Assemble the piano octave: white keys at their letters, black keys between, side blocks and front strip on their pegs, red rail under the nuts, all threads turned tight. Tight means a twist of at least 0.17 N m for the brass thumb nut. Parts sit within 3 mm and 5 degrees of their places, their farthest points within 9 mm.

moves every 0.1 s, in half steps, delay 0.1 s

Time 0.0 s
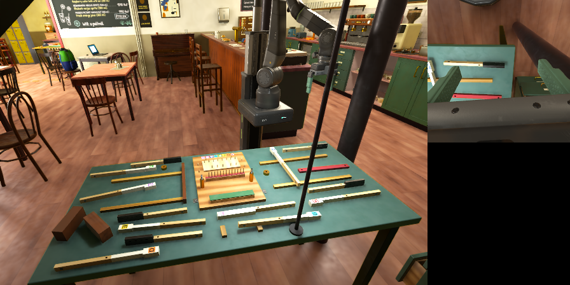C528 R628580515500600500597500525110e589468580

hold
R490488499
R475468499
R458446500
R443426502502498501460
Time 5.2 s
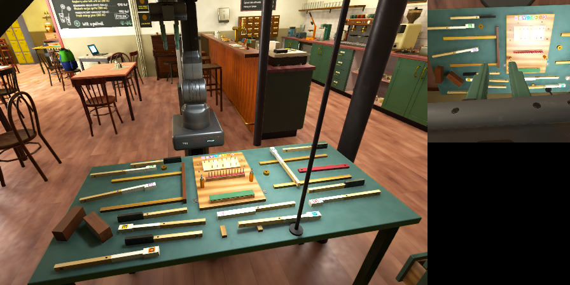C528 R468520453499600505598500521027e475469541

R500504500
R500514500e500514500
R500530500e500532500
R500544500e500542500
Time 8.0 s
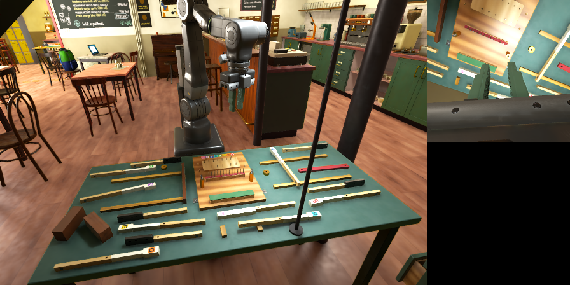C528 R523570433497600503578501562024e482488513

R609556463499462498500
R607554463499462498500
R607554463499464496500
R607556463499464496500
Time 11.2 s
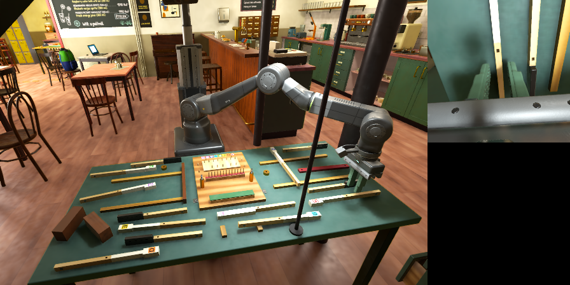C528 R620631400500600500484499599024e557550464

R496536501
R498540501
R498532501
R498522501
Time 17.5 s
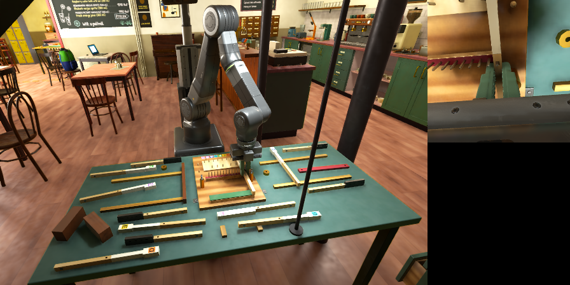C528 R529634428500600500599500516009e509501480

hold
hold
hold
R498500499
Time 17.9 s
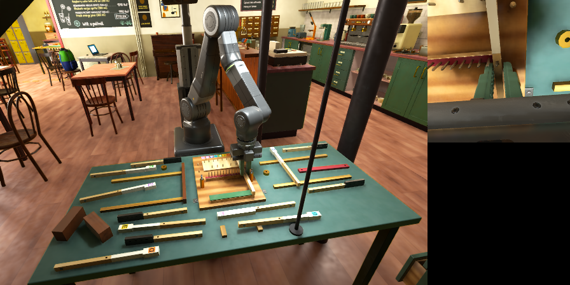C528 R530634428500600500599500516013e509501480

hold
hold
hold
R498480501
R496462501500502500500
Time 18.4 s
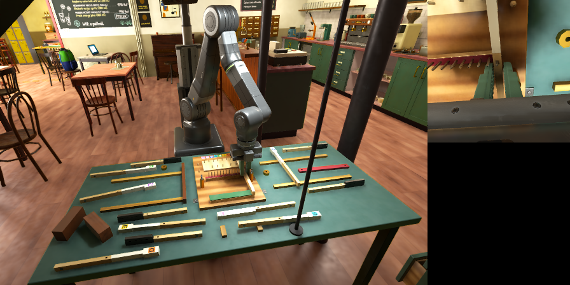C528 R529634428499600500599500516013e509501480

R482444490500506500500
R462438474500512500511
R435452452500518500500
R413474435500526500500
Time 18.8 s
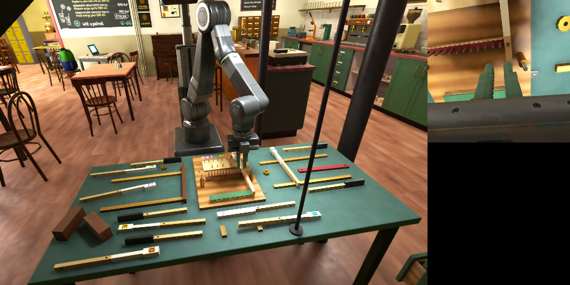C528 R525623425500600500599500511013e503497485

R403490427500534500500
R401496427500540500500
R401500427499542502500
R401500425499544502500
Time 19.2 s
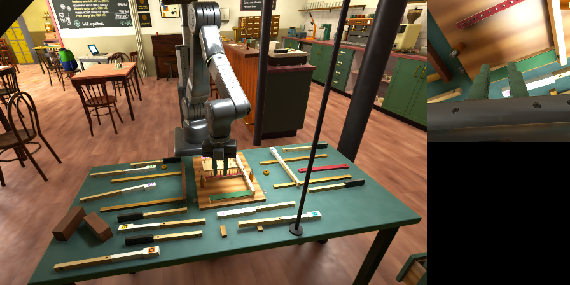C528 R503620408500600501598500483024e495498477

R403500427500546500500
R401500427498546499500
R401500427498544501500
R403500427499544502500
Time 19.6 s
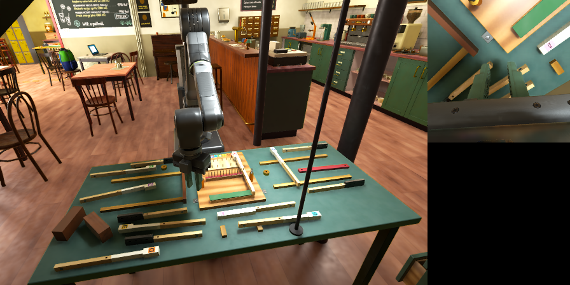C528 R484620394501600501589500454024e487503466

R403498427499544502500
R403498427499544502500
R403500427498544501500
R403500427498544501500
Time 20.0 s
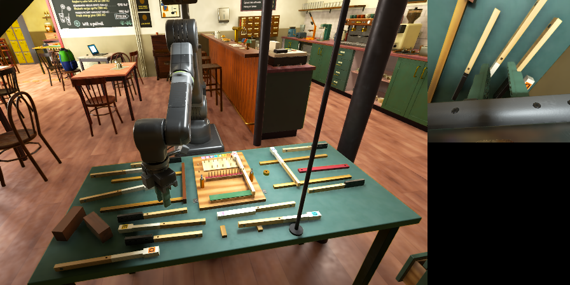C528 R459620375500600501565500424024e477511454

R403498427500544500500
R405498428500544500500
R406502430498540501500
R409504433498534501500
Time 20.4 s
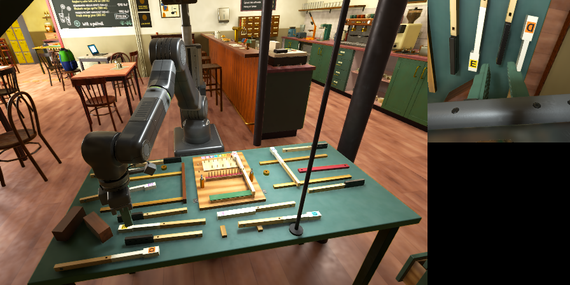C528 R437620359501600501537500407024e467523441

R420510441499526502500
R432518448499518502500
R454528464498512499500
R473536479498510499500
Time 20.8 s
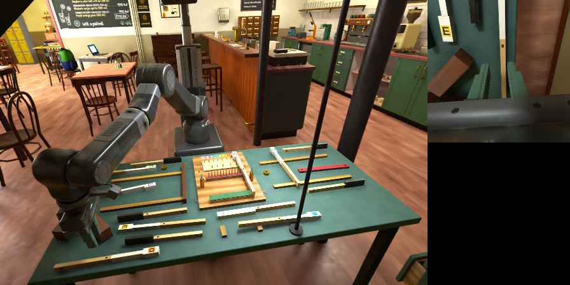C528 R420623347500600500519500402024e457540430

R490532493
R498522499
R501510502
hold
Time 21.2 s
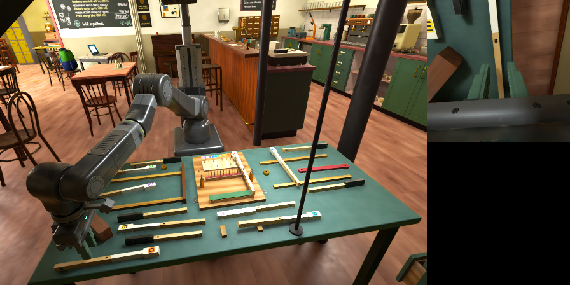C528 R418630345500600500516500401024e454547427

hold
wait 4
R503498503
hold
hold
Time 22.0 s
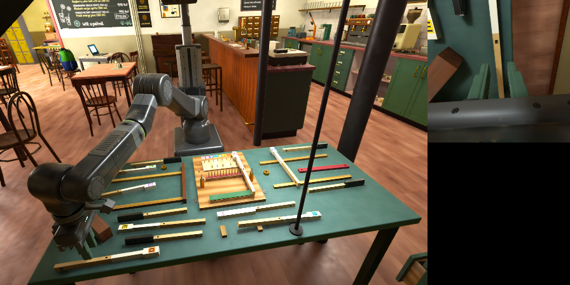C528 R418630345500600500516500401024e454547427

hold
R499518502
R497538503
R495542503
R498532501
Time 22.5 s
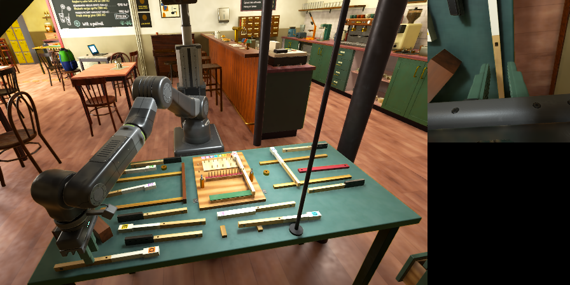C528 R418636345500600500516500401024e454548426

R499522502
R501514502
hold
hold
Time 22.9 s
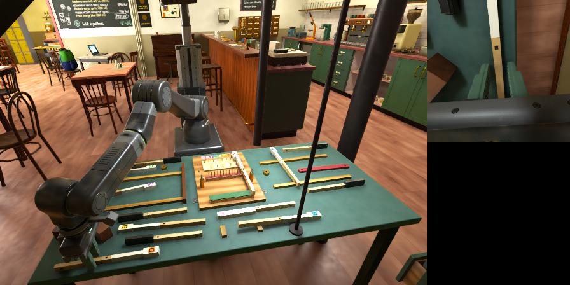C528 R417641345500600500516500401024e454551425

R502498501500500500476
R501498502
hold
hold
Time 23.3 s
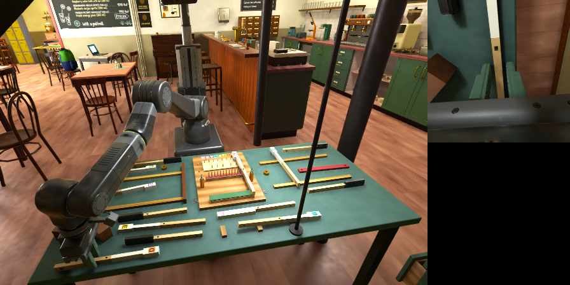C528 R417641345500600500516500401011e454551425

hold
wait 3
R502478501
R502456501
R505430506499498502500
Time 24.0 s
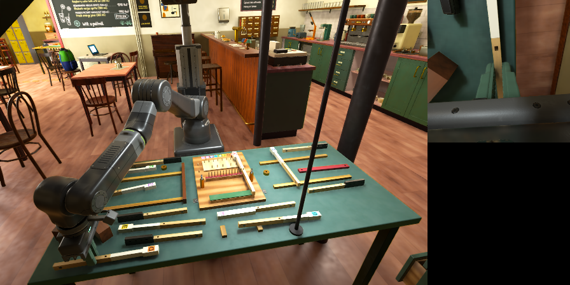C528 R417638345500600500516500401009e454550425

R513416512499494502500
R539416530500484500500
R569434550500476500500
R589460564500468500500
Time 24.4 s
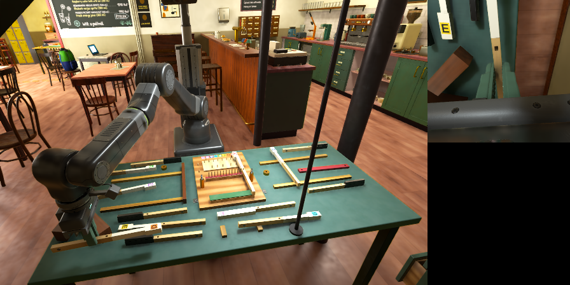C528 R423621349500600499524500403009e457539430

R595482572502462501500
R597494575502458501500
R597496573499454502500
R597498573499452502500
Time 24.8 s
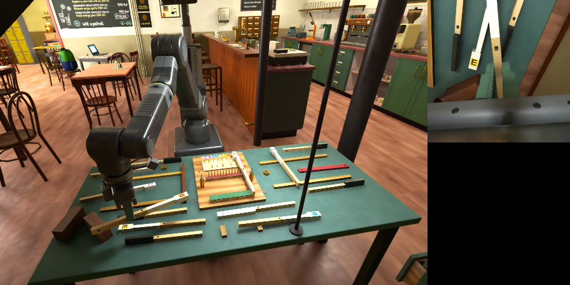C528 R441618362499600500548500412009e468521443

R597498573500454500500
R597498573500454500500
R597498575500454500500
R597498575500454500500
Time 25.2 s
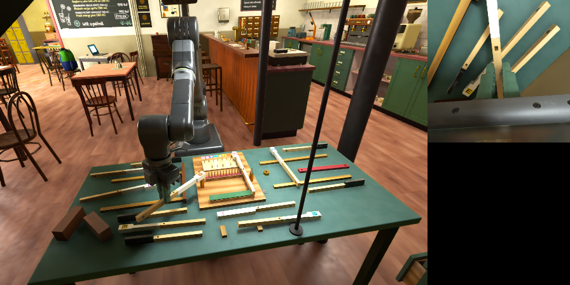C528 R463618378498600498576500435009e478509456

R597498573500454500500
R598498571500454500500
R597498573500454500500
R597498573501454498500
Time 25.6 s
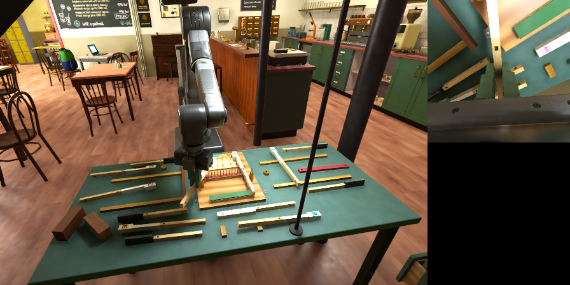C528 R487618396498600497595501470009e487502468

R595500572501454498500
R594500572500458500500
R590500569498466499500
R580506561499476498500
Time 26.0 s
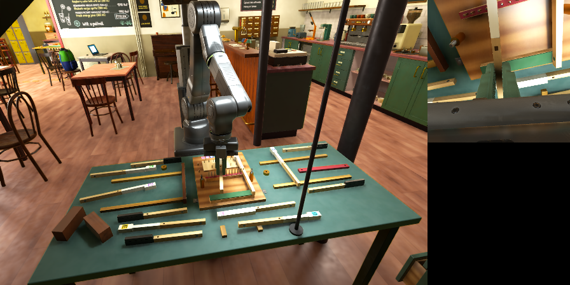C528 R508618411499600496600501503009e495498479

R568510552501482498500
R555518539501488498500
R539522530501494498500
R522522519
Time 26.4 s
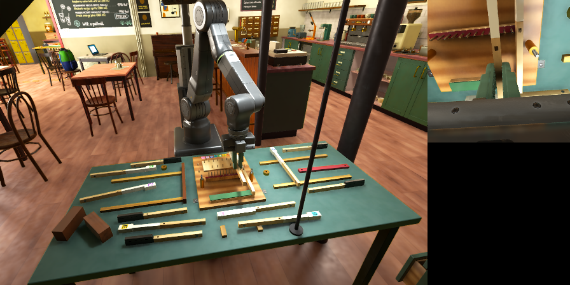C528 R522621421500600496599500515009e500497485

R510520509
R501512502500500500500
hold
hold
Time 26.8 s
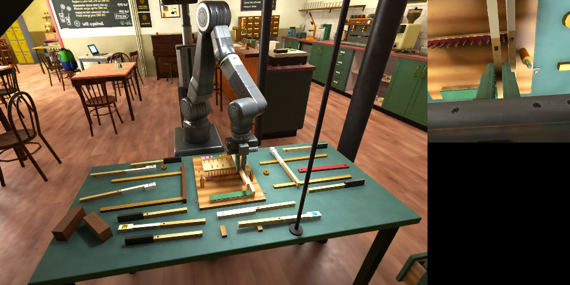C528 R525625423501600496599500516009e503498484

hold
hold
R498498499
hold
hold
R498500501
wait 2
R498504501
R498510501
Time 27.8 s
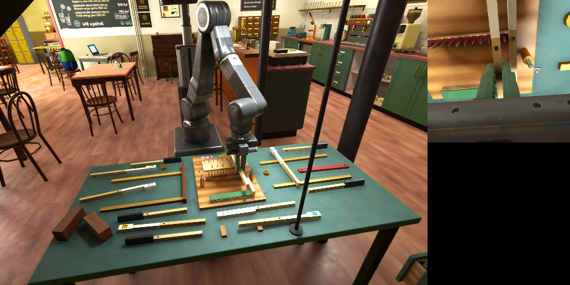C528 R524625423501600496599500516009e503498484

R498514501
R498514501
R498516501
R498518501
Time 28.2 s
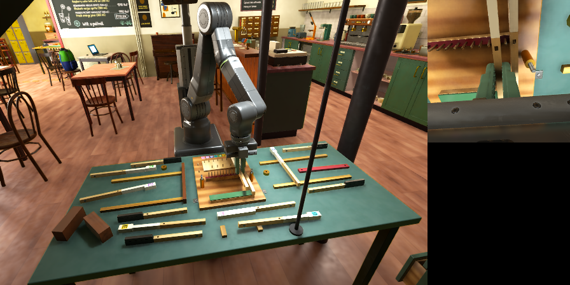C528 R524628423501600496599500516009e504499482

R499520502504500501500
R499520502508500502500
R500512500508500502500
hold
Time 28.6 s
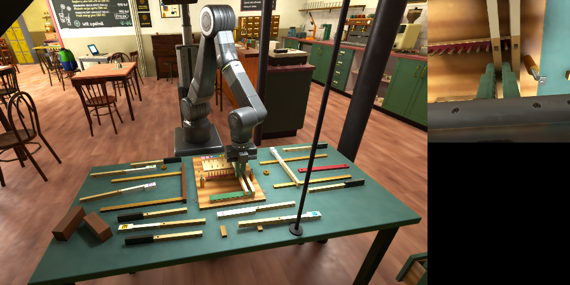C528 R524633423500600500599500515009e506501478

hold
hold
R498500501499500498510
R498500501498500499504
R499498502500500500500
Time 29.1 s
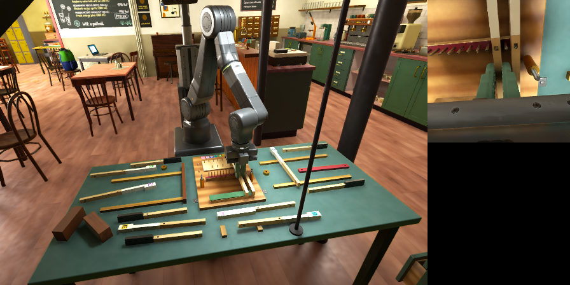C528 R524633423500600500599500515009e507502477

hold
hold
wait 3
R498482501
R496464499500498500500
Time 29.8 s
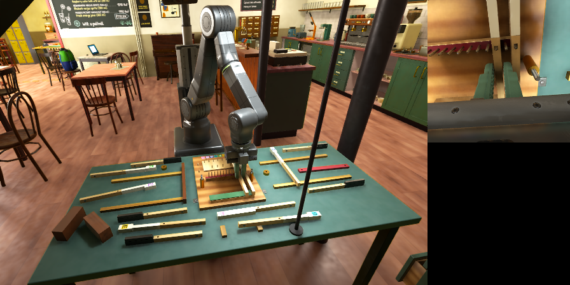C528 R524633423500600500599500515013e507502477

R483448489500488500500
R464444473500478500511
R447458455500466500500
R435476445500456500500
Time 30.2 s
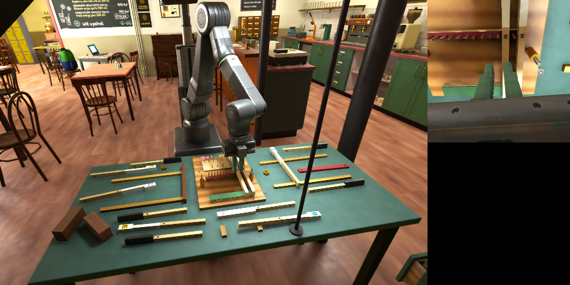C528 R520623420500600500597500524013e501498481

R432490442500450500500
R434496443500446500500
R433498445499446502500
R433500445498448501500
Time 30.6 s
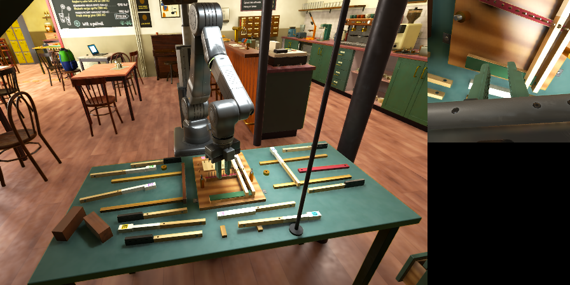C528 R506620407500600501582499557024e495500475

R435500445498448499500
R435500445500446500500
R435498445500446500500
R434498447499446502500
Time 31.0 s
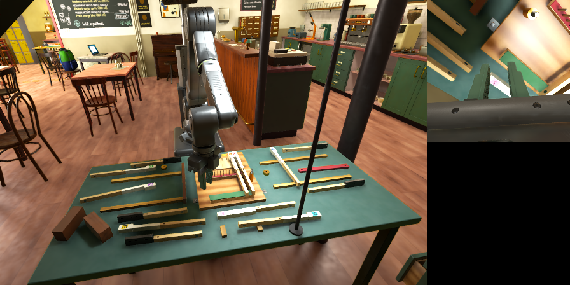C528 R491620395500600501553499585024e490503467

R434500447498446501500
R437506446498448499500
R438512448500454500500
R443520452500462500500
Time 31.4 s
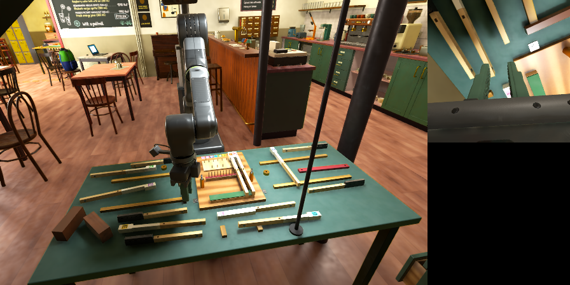C528 R477621383500600500515500599024e484508458

R458530467499474502500
R475536480498484501500
R490530493498492499500
R498522499500496500500
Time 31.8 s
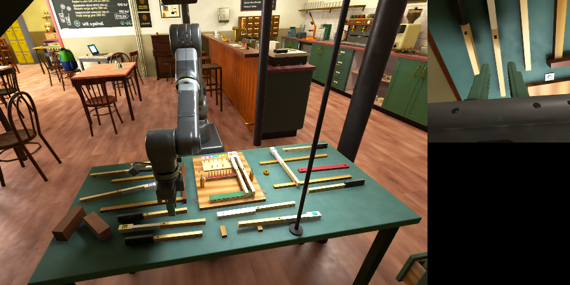C528 R467627375500600500493500600024e480515449

R501510502
R501502502
hold
hold
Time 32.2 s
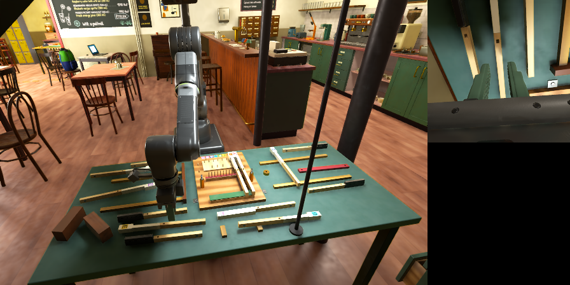C528 R467630374500600500491500600024e480516447

hold
R501498502500498500500
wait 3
R503520503
R503540503
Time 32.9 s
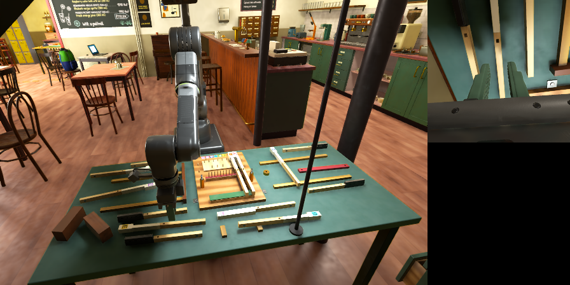C528 R467630374500600500491500600024e480516447

R503542503
R501532502
R501522502
R501516502
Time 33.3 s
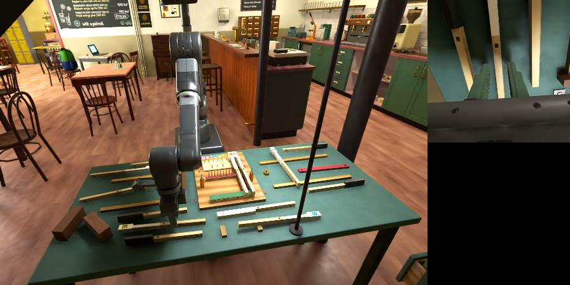C528 R468639375500600501491499600024e481520444

hold
hold
R499498502498500499476
hold
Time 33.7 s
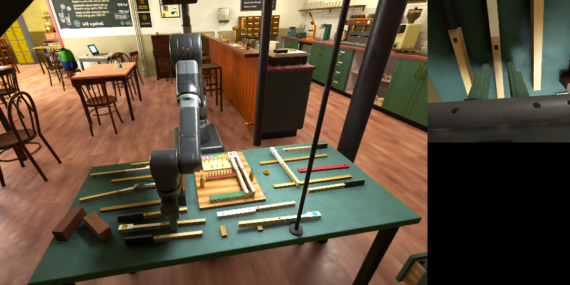C528 R468641375500600500491500600024e481521443

hold
hold
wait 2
R500478500
R501456502500502500500
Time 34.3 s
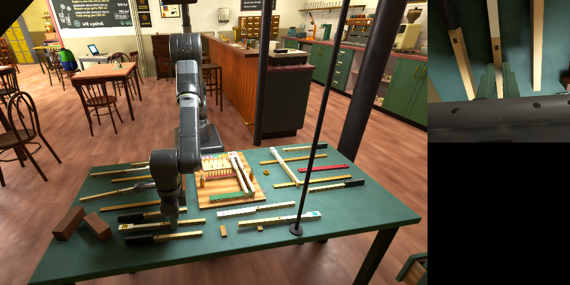C528 R468641375500600500491500600009e481520443

R505430506500508500500
R509414511500516500500
R527420527500530500500
R547440545501542498500
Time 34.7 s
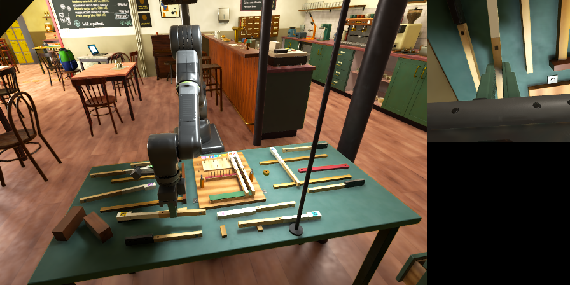C528 R469627376500600500497501600009e481514450

R557464554501550498500
R558480557501554498500
R558492557501554498500
R558498557499554498500
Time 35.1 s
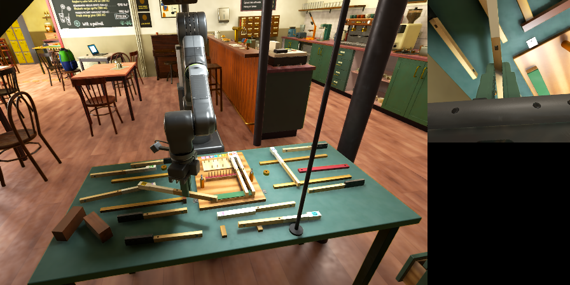C528 R480618386501600499533500594009e485505462

R558500557499554498500
R558498557501556498500
R558498557500556500500
R558498557498554499500
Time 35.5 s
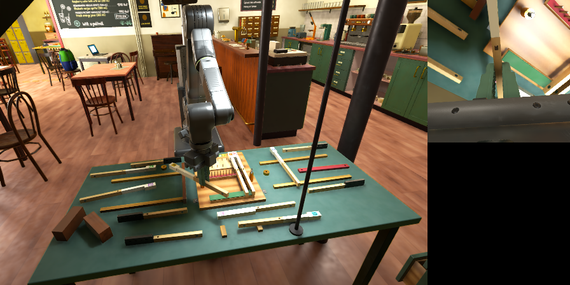C528 R492618397502600498564500577009e490501471

R558500557499554498500
R558502557499554498500
R560506557498550499500
R558510557498542499500
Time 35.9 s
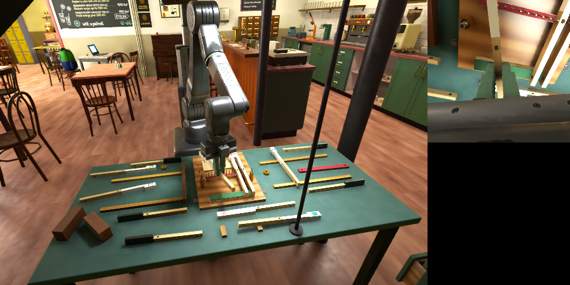C528 R506618411501600496592501539009e494497480

R548516548501530498500
R535522536501518498500
R521524521
R509520511
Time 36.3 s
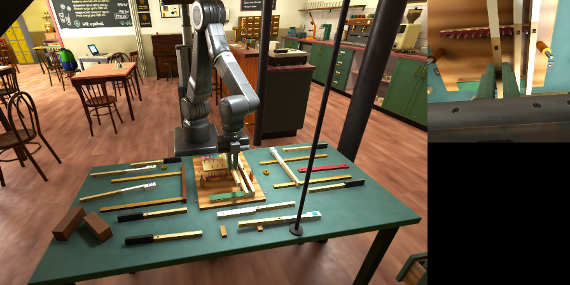C528 R517622421500600495599501516009e499496485

R503512505
hold
hold
hold
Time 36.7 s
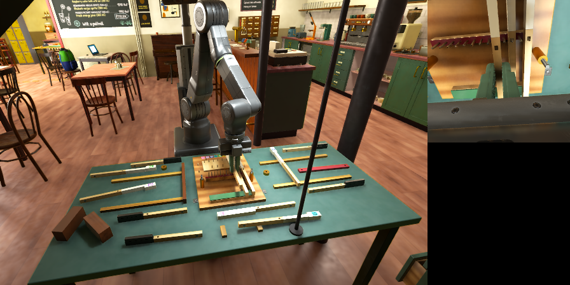C528 R519625422500600495599501516009e500497483

hold
R498498501
hold
R498498499
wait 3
R498504501
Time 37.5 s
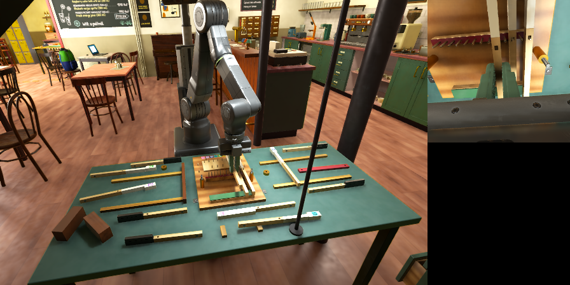C528 R518625422500600495599501516009e500497483

R498510501
R500514500
R500514500
R499516502
